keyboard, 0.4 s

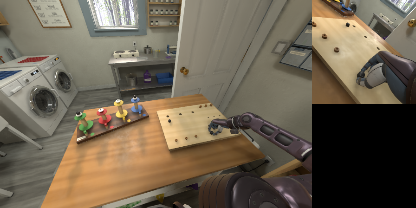R 327 514 367, -16 98 -8, -47 0 88, 8, tips 12 24 105, 13 54 105, 5 36 62, -8 34 55, -18 33 50. Base. Head -32 39. Camera 549, 0 63 77, 100 0 0

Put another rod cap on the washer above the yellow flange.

> f1 x8 thumb 1 6 -2 index 1 -6 -2 middle 0 0 -2 ring 0 0 -2 little 1 0 -1
